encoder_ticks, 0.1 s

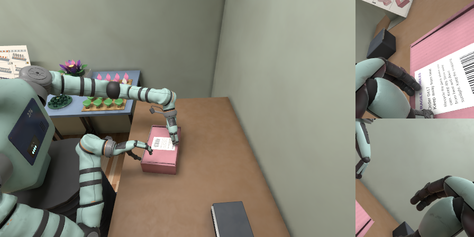R joints 33 17 -60 127 1 -134 108, 421 -66 162, 63 -22 -75, 74 -13 66, 53, tips 14 6 104, 18 72 105, 3 72 105. L joints 62 27 -43 66 108 -83 -27, 559 45 88, 1 -1 -100, -8 100 -2, 33, tips 13 -19 105, 16 -63 106, 2 -65 106. Torso joints 273. Base. Camera 453 -484 725, 18 71 -68, 97 -26 -1
2423,2239,1360,3489,2060,519,3279,53,14,6,104,18,72,105,3,72,105,2758,2361,1561,2799,3278,1100,1746,33,13,-19,105,16,-63,106,2,-65,106,273,0,0,2048

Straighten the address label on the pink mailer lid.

2420,2238,1363,3494,2057,512,3275,53,13,6,104,18,72,105,3,72,105,2715,2402,1549,2895,3265,1102,1790,34,13,-18,105,17,-64,106,4,-63,107,273,0,0,2048
